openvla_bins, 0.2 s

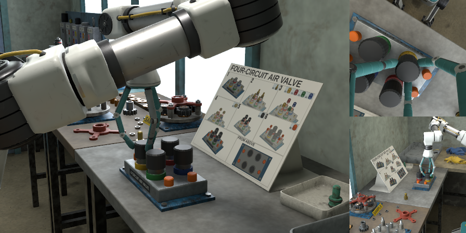R -75 68 1069, 0 97 25, -44 -22 87, 39, tips 0 -26 199, 22 13 199, -22 13 199. Camera 433, 0 -97 -25

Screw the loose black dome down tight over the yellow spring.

128 128 128 128 208 149 36 128 128 128 128 128 128 128 128 128
